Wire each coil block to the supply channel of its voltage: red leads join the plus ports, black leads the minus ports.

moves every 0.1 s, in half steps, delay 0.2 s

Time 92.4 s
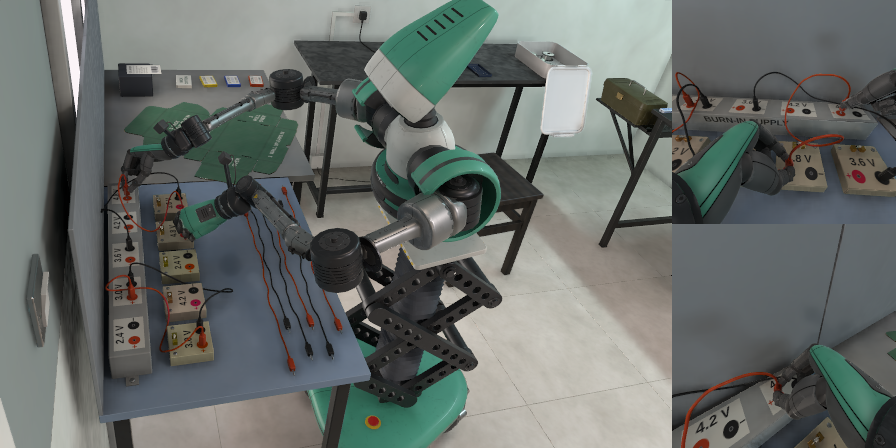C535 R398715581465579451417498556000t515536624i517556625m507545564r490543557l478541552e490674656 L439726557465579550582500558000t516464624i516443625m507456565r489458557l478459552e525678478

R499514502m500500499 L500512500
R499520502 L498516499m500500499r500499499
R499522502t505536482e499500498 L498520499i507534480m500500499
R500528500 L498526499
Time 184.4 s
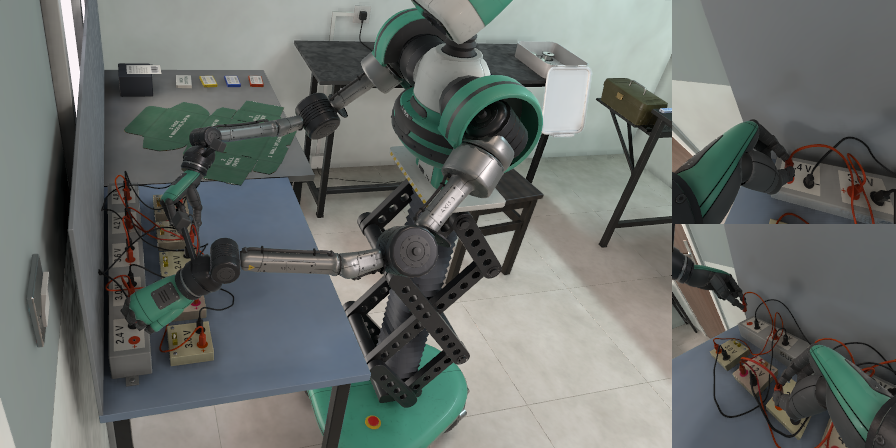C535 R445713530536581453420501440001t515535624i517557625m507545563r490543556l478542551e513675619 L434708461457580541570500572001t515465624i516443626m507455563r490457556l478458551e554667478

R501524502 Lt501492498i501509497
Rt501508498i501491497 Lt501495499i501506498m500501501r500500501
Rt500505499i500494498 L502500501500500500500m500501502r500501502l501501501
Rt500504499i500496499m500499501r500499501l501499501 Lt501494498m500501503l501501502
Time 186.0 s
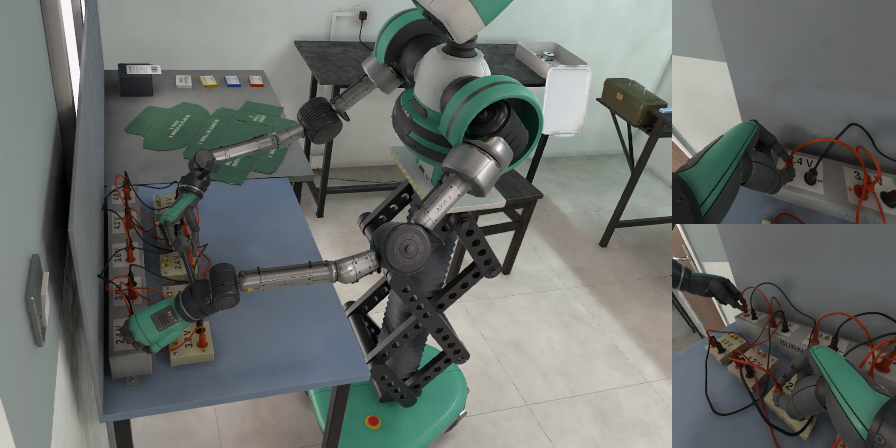C535 R444725531538577449419501441002t515534624i516557626m507544566r490541559l478541553e514675616 L433716461455578544569499572001t516465624i516442625m507456566r490458559l479459553e553668480

Rt500510497i501490496m500500498 Lt501490497i501510497m500500499r500499498l500499499
Rt502520493i503481492 L500506500t501482494i503518493r500500499
R499504502t503531486i506470485 Lt503471487i506529486
R498506501t504536482i507466480 L499508502t504464482i507535480r500500499
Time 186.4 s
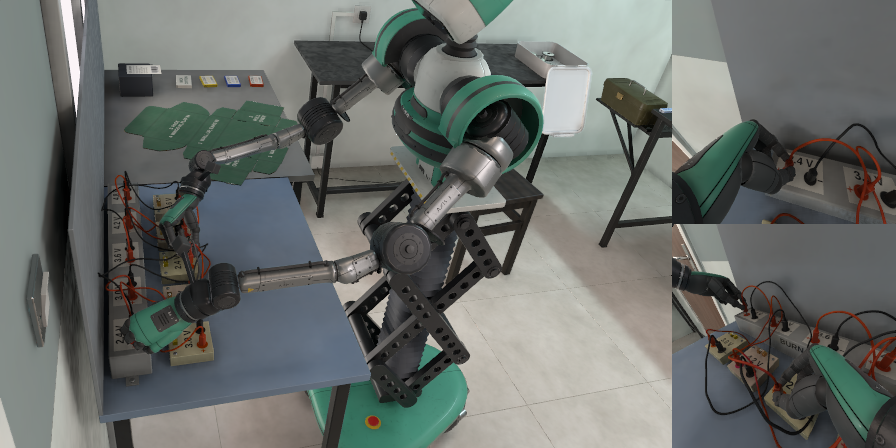C535 R444725531538577449419501441001t515534624i516556625m507545565r490542557l478541552e514675616 L433716461455578544569500572000t516465624i516442626m507456566r490458558l478459552e553668480

R498508501m499500499r500501499l500501499 L501508502t504464481m500499498l500500499
R500512500i507466480 L502512501r500499498
R500518500t504536482 L500516500
R499524502i507465479m500500499r500500499 L500522500i507535479
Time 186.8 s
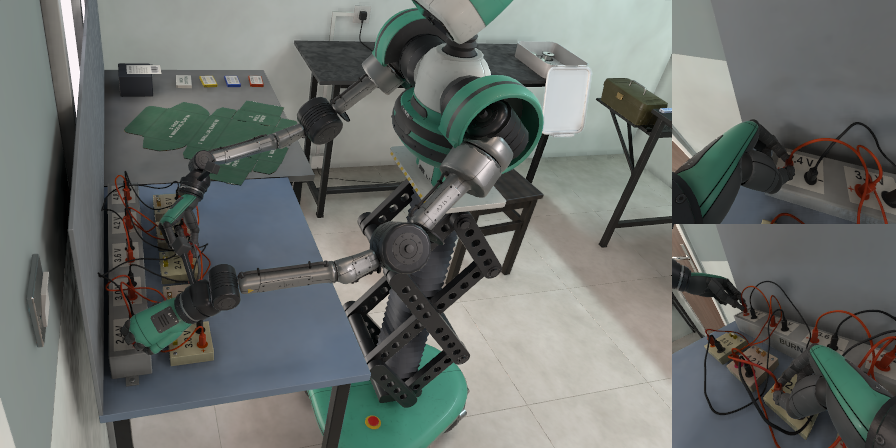C535 R444725531538577448419501441000t515536624i517556625m506545564r490543557l478542552e514675615 L433717461455578543569500572000t515463624i516443625m507455564r490458557l478459552e553668480

R499530502 L500528500
R500532500 L500532500
R502534501 L498530499
R502534501 L500528500
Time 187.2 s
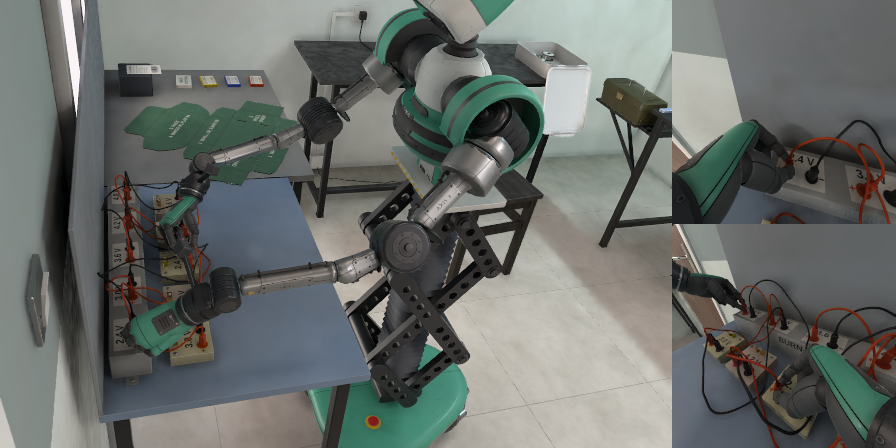C535 R444727531538576448419500441000t517536624i517556625m506545563r490543556l478542551e513674613 L434718461454578543569500572000t516463624i516443625m507455563r490457556l478459551e552668481

hold
hold
L500528500
hold
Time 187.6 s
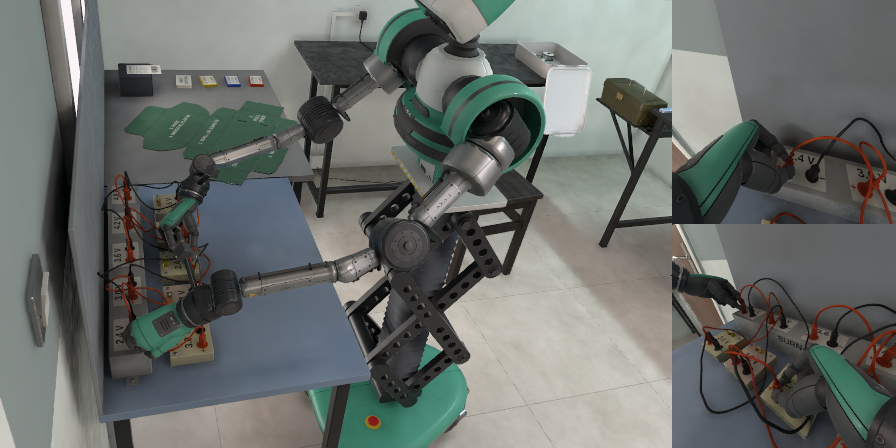C535 R444729531538577448419500441000t518536624i516556625m506545562r490543556l478542551e513674613 L433719460454577543569501572000t517464624i517444625m507455563r490457556l478459551e552668481

hold
R502510499 L499520502
R502506499 L499510502e504498493
R501502498 L499504502
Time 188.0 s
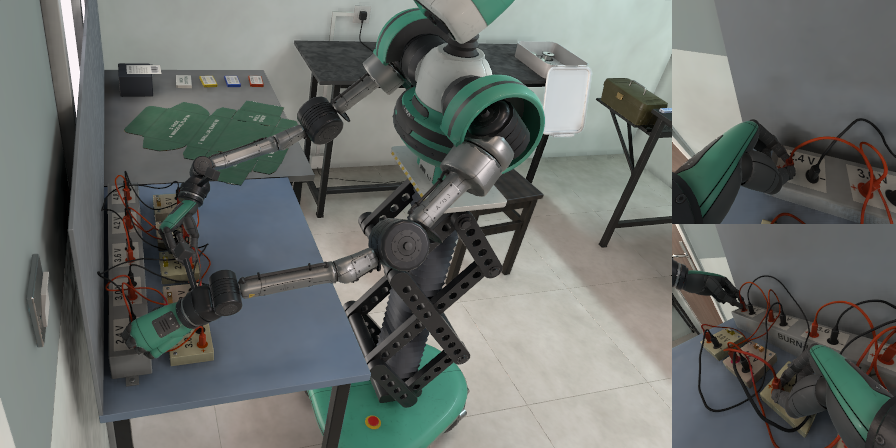C535 R444729531538577448419500441000t518536624i516556625m506545563r490543556l478542551e514674613 L433719460454577543569501572000t517464624i517444625m507455563r490457556l478459551e552668481

R502498499 L501496502
R502496499
Rt502533484i507467482 Lt504467484i506532483m500500499
Rt501526489i505474488m500500499r500501499l500500499 Lt504474489i505525488r500499499l500499499
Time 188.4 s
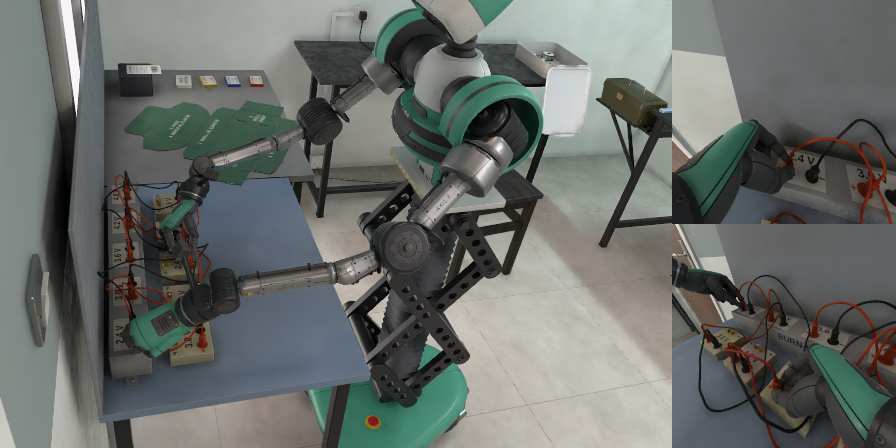C535 R444729531538577449419501441000t517536624i516556625m506545563r490543556l478542551e514675614 L433718461455578544569499572000t515464624i516444625m507455563r490457556l478459551e553668480

Rt500518494i504481493 Lt503482494i503518493m500500498
L500498500t503483494i503518493m500500499
Rl501500500
Rt502523492i494480491 Lm500500501
